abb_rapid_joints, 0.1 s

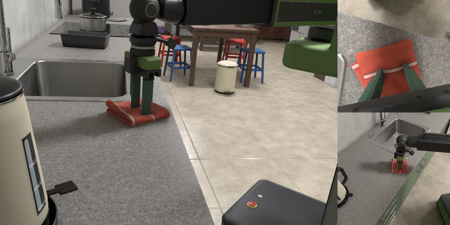R joints -72 299 0 -90 -1, 304 778 938, 0 0 -100, -96 29 0, 45. Torso joints 694. Camera -272 1434 1261, 55 -75 -36, -79 -61 6
MoveAbsJ [-71.9,298.5,-0.2,-89.9,-1.3], vmax, fine, tool0;
g_MoveTo 45.5;
Set_torso [693.7];

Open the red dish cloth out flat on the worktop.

MoveAbsJ [-71.2,292.8,-0.2,-90.0,7.0], vmax, fine, tool0;
